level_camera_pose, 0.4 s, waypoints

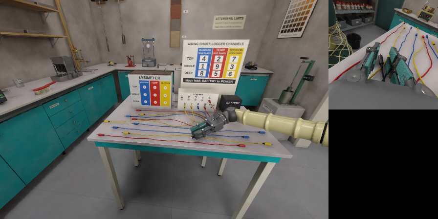R 174 436 547, -90 34 -27, -29 0 96, 27. Base. Camera 1319, 0 47 88, 100 0 0
R544609387410534473471500596027 B500500500

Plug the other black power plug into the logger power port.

R544609387410534473471501596002
